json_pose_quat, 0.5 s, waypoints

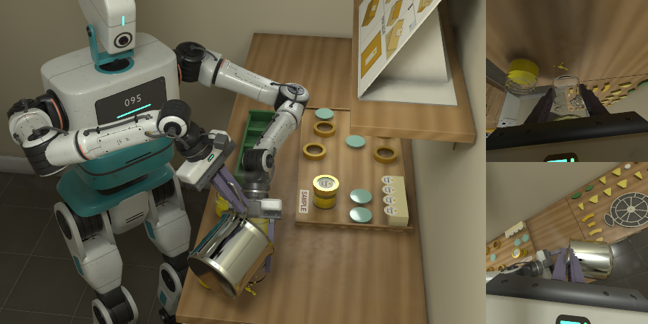R 612 -2 319, 29 40 -87, 23 -91 -34, 6. L 595 42 81, 52 -47 -71, 67 74 0, 65. Base. Camera 1497 -656 1290, -63 47 -61, 61 80 -1
{"right": {"position": [0.612, -0.002, 0.319], "rotation": [0.190, -0.963, -0.089, -0.169], "gripper": 0.006}, "left": {"position": [0.595, 0.042, 0.081], "rotation": [0.355, 0.333, 0.863, -0.136], "gripper": 0.065}, "base": [0.000, 0.000, 0.000]}

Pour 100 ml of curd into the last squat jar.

{"right": {"position": [0.608, 0.007, 0.323], "rotation": [0.158, -0.967, -0.096, -0.175], "gripper": 0.000}, "left": {"position": [0.594, 0.042, 0.082], "rotation": [0.356, 0.333, 0.863, -0.136], "gripper": 0.055}}
